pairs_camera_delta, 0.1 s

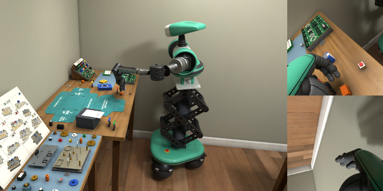R 528 187 2367, 93 22 -30, 18 45 88, 96, tips 15 -12 123, 21 106 124, 4 106 125, -13 107 122, -28 104 102. L -173 -53 1786, -7 91 40, -18 38 -91, 38, tips 15 -20 125, 23 -73 125, 6 -73 125, -10 -40 66, -22 -39 60. Base. Camera 1546, 7 -91 -41

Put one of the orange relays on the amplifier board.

R: position x=+0 y=+0 z=+0 thumb thumb_x=+0 thumb_y=+0 thumb_z=+0 index index_x=+0 index_y=+0 index_z=+0 middle middle_x=+0 middle_y=+0 middle_z=+0 ring ring_x=+0 ring_y=+0 ring_z=+0 little little_x=+0 little_y=+0 little_z=+0 | L: position x=-1 y=+4 z=+2 rotation rx=-0.1 ry=-0.1 rz=+0.0 grip=-1 thumb thumb_x=+0 thumb_y=+0 thumb_z=-1 index index_x=+0 index_y=+0 index_z=+0 middle middle_x=+0 middle_y=+0 middle_z=+0 ring ring_x=+0 ring_y=+0 ring_z=+0 little little_x=+0 little_y=+0 little_z=+0 | base forward=+0 left=+0 turn_left=+0.0
